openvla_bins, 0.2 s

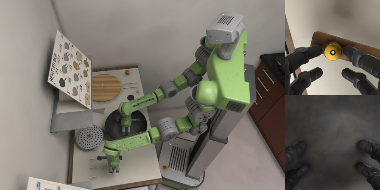R -115 244 1466, -4 63 77, -1 77 -63, 71, tips 18 -43 147, 18 44 147, -18 43 147, -18 -44 146. L -167 430 1223, -2 63 78, -3 -78 62, 28, tips 19 22 146, 18 -22 146, -18 -22 146, -18 22 146. Base. Camera 1327, 2 -63 -78

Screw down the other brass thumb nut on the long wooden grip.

128 128 128 128 128 128 113 128 128 128 128 128 128 128 128 128 128 129 128 126 124 131 128 81 68 43 128 125 128 128 132 128 128 132 128 128 124 128 128 128 128
